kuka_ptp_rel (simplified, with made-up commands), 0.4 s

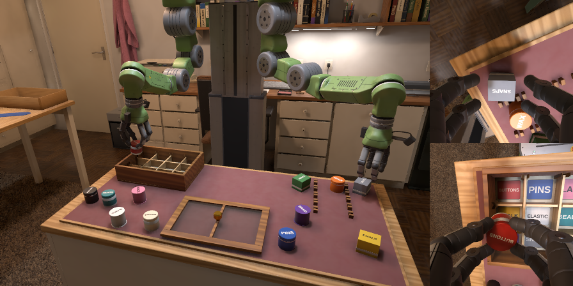R joints 3 -25 77 59 107 152 21, 442 -253 950, -8 -15 -99, 0 99 -16, 17, tips 19 -16 146, 18 17 146, -18 18 146, -18 -17 146. L joints 48 -1 70 29 138 121 -115, 399 549 912, 0 0 -100, 91 -42 0, 54, tips 18 35 146, 18 -34 146, -18 -35 146, -18 35 146. Torso joints 761. Base. Camera 1302 341 1374, -87 -29 -40, -30 95 -3

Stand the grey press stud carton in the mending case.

R: PTP_REL {A1 -2.28, A2 -10.88, A3 1.11, A4 8.83, A5 -1.85, A6 0.03, A7 1.55}
R: GRIP(2.3)
L: PTP_REL {A1 -0.06, A2 0.16, A3 -0.15, A4 -0.07, A5 0.00, A6 -0.05, A7 0.09}
L: GRIP(53.7)
